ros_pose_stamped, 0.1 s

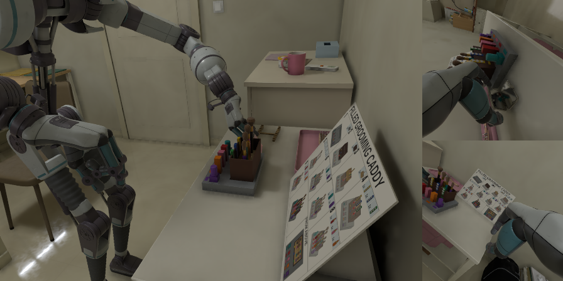R 491 -402 213, 22 5 -97, 95 20 22, 13, tips 21 34 153, 23 82 155, 9 55 93. L 682 162 57, 68 8 -73, -12 99 0, 55, tips 21 -6 153, 21 -110 154, 9 -54 92. Base. Camera 864 -794 528, -31 84 -44, 95 31 -7
right_pose: {position: {x: 0.4906, y: -0.4021, z: 0.2129}, orientation: {x: 0.624, y: 0.773, z: 0.087, w: 0.071}}
right_gripper: {position: 0.0135}
right_thumb: {thumb_x: 0.0214, thumb_y: 0.0343, thumb_z: 0.1528}
right_index: {index_x: 0.0231, index_y: 0.0816, index_z: 0.1549}
right_middle: {middle_x: 0.0085, middle_y: 0.0547, middle_z: 0.0927}
left_pose: {position: {x: 0.6820, y: 0.1623, z: 0.0567}, orientation: {x: -0.057, y: 0.929, z: 0.022, w: 0.365}}
left_gripper: {position: 0.0554}
left_thumb: {thumb_x: 0.0210, thumb_y: -0.0061, thumb_z: 0.1532}
left_index: {index_x: 0.0215, index_y: -0.1099, index_z: 0.1544}
left_middle: {middle_x: 0.0088, middle_y: -0.0540, middle_z: 0.0923}
base: {forward: 0.0000, left: 0.0000, turn_left: 0.000}

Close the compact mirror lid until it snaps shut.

right_pose: {position: {x: 0.4911, y: -0.4020, z: 0.2132}, orientation: {x: 0.624, y: 0.773, z: 0.088, w: 0.071}}
right_gripper: {position: 0.0136}
right_thumb: {thumb_x: 0.0215, thumb_y: 0.0341, thumb_z: 0.1528}
right_index: {index_x: 0.0226, index_y: 0.0807, index_z: 0.1547}
right_middle: {middle_x: 0.0089, middle_y: 0.0541, middle_z: 0.0923}
left_pose: {position: {x: 0.6887, y: 0.1632, z: 0.0626}, orientation: {x: -0.057, y: 0.945, z: 0.020, w: 0.323}}
left_gripper: {position: 0.0551}
left_thumb: {thumb_x: 0.0211, thumb_y: -0.0066, thumb_z: 0.1532}
left_index: {index_x: 0.0214, index_y: -0.1096, index_z: 0.1544}
left_middle: {middle_x: 0.0088, middle_y: -0.0540, middle_z: 0.0925}
base: {forward: 0.0001, left: 0.0002, turn_left: 0.000}
